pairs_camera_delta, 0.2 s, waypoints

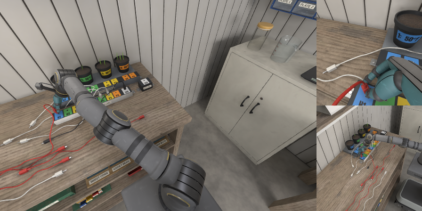R -490 21 669, -37 91 18, -44 -35 83, 0, tips 0 33 103, 17 42 105, 5 38 53. Base. Head -30 49. Camera 571, 0 -66 -75

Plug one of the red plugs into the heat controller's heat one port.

position x=+0 y=+3 z=+3 rotation rx=-0.1 ry=-0.1 rz=+0.1 thumb thumb_x=+13 thumb_y=+13 thumb_z=-3 index index_x=-1 index_y=-10 index_z=-4 middle middle_x=+0 middle_y=+0 middle_z=+0 | base forward=+0 left=+0 turn_left=+0.0
